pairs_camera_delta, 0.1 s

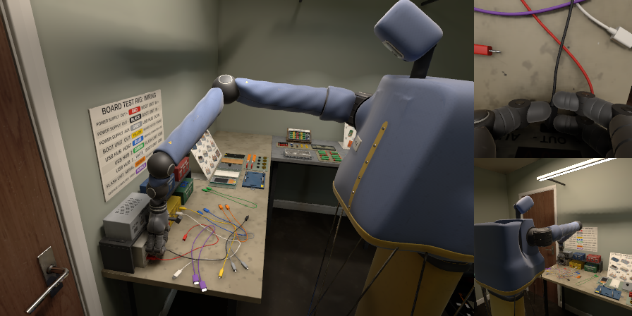R -297 355 966, -6 94 34, -8 34 -94, 2, tips 0 -14 160, 15 9 161, -15 12 160. Base. Camera 739, 5 -92 -38

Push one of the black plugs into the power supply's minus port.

position x=-8 y=-3 z=+1 rotation rx=-0.1 ry=+0.1 rz=+0.4 grip=-2 thumb thumb_x=+0 thumb_y=+17 thumb_z=-13 index index_x=+0 index_y=-12 index_z=-8 middle middle_x=+0 middle_y=-15 middle_z=-8 | base forward=+0 left=+0 turn_left=+0.0
